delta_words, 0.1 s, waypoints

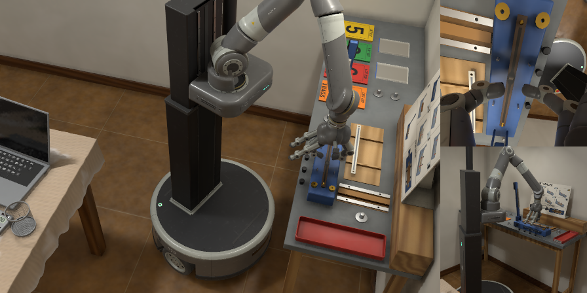R 410 1399 1234, 0 100 1, -99 -1 14, 27, tips 0 -26 158, 30 125 157, 0 24 160, -30 124 157. Base. Camera 1495, 2 74 67, 100 -2 0

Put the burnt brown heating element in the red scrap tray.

R right 10 down 6 away 18 tipnear 1 cw 6 open 1t500500500i500500500m500500500r500500500 B500500500
